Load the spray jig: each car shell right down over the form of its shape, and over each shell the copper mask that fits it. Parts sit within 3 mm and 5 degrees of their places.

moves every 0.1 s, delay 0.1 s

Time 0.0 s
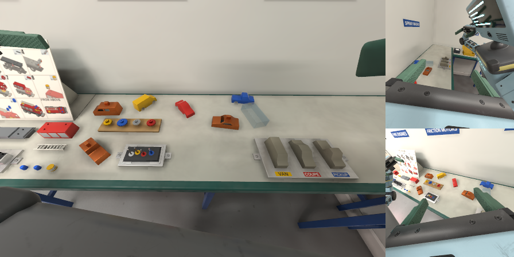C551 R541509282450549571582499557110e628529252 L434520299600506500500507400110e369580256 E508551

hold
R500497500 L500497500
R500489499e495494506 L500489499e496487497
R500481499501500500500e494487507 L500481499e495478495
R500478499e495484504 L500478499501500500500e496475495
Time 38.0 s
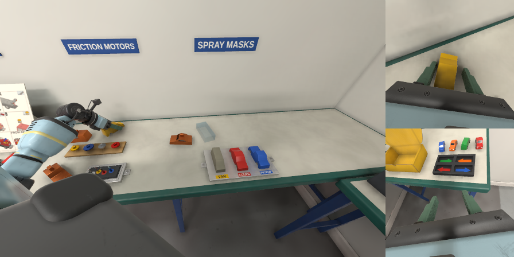C540 R642594155567567532543500410058e547608130 L392617389532579553586499449054e374585284 E530540

L500500500
hold
hold
L500500500500500500495
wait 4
L500489500
L501476500
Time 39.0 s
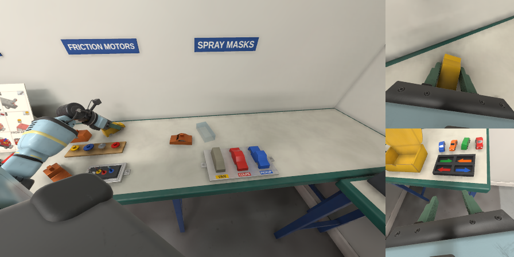C540 R642594155567567532543500410058e547608130 L392616389532579552586499449042e374585284 E530540

L502463499500503500500
L505456498500507501500
L518458492500514501500
L534468485500522500500e499487509
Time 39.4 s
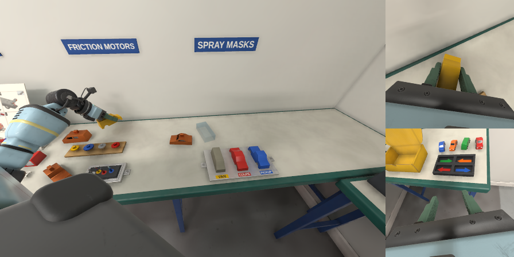C540 R642594155567567532543500410058e547608130 L393600389535579550582500443042e372578286 E530540

L545484479499526500500e503496507
L551495476499527500500
L553501476499527500500
L553503475500527500500
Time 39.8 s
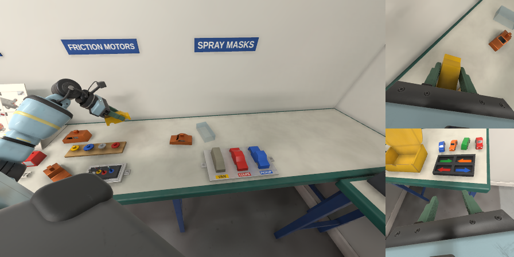C540 R642594155567567532543500410058e547608130 L413593380551579533555500416042e372575289 E530540

L552502475500527499500e508502510
L551502475499527499500e512503515
L551502475499527500500e515503517
L550502475500526500500e519505519
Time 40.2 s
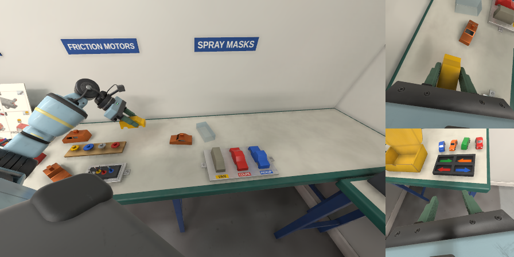C540 R642594155567567532543500410058e547608130 L436594369560579510517499401042e376574294 E530540

L550502475500526500500e525510520
L549502475500526500500e530513522
L549501475500527499500
L548501476499527499500
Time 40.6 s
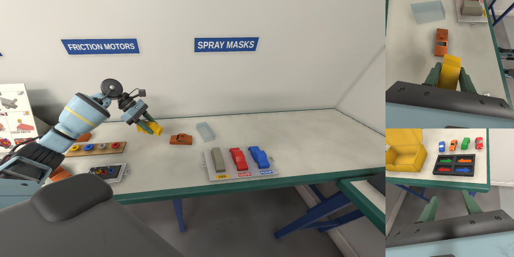C540 R642594155567567532543500410058e547608130 L458594358559579486477500403042e386578303 E530540

L549501476499526500500e535501523
L548502476500526500500e532493523
L547502476500526499500e535491523
L547502476500526499500e538490522
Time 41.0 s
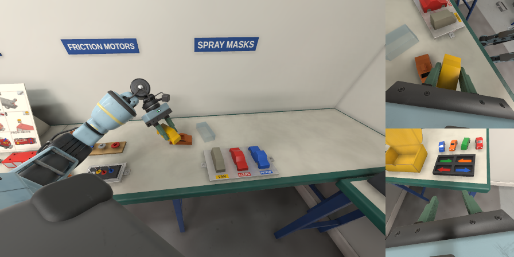C540 R642594155567567532543500410058e547608130 L479594348549579463440500420042e401579313 E530540

L548502477500527500500e542486521
L547503477500527500500e545483520
L547504477500526499500e549484517
L546505478500525499500e552484513
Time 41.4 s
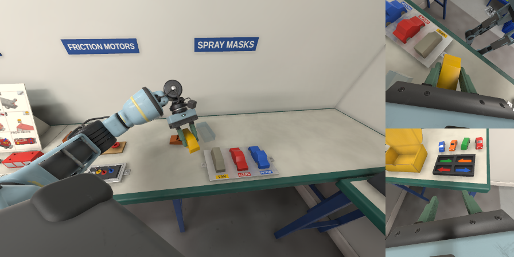C540 R642594155567567532543500410058e547608130 L500595338530579446413500451042e419573323 E530540

L546506478500525500500e557481510
L545507479500523500500e557481505
L540508482500516500500e547486500
L531508487500508499500e534495497
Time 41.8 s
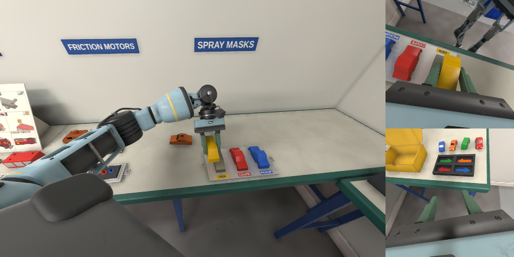C540 R642594155567567532543500410058e547608130 L520598329509579439401499485042e443566327 E530540

L517505493e517501497
L506502498e505500499
L500500500500500500500
hold
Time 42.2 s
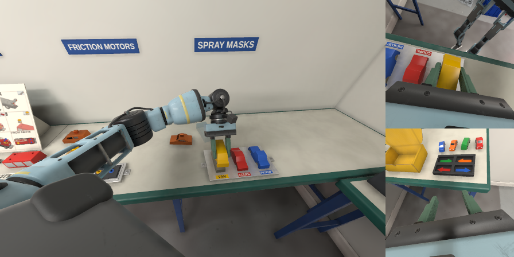C540 R642594155567567532543500410058e547608130 L527600326507579439401500489042e453564326 E530540

L500502500
L499512502501501501500
L498521504
L499521503
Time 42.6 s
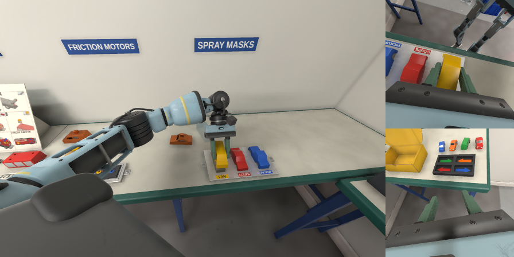C540 R642594155567567532543500410058e547608130 L526603327505579439400499490042e453565326 E530540

L499517501
L500514500501501500504
L500512500
L500507500
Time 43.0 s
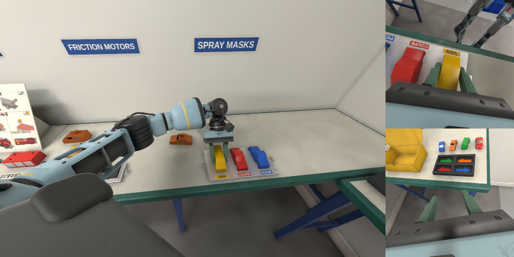C540 R642594155567567532543500410058e547608130 L526610327506580440401499490042e453568325 E530540

hold
hold
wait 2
L500501500500500500517
hold
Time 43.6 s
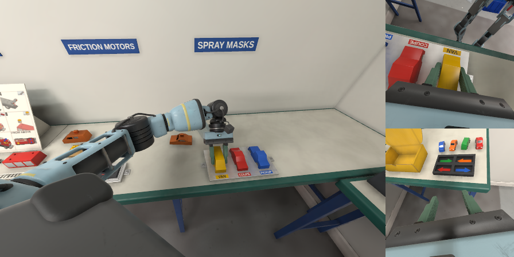C540 R642594155567567532543500410058e547608130 L526611327505580440400499490042e454568325 E530540

hold
L500499500
hold
hold
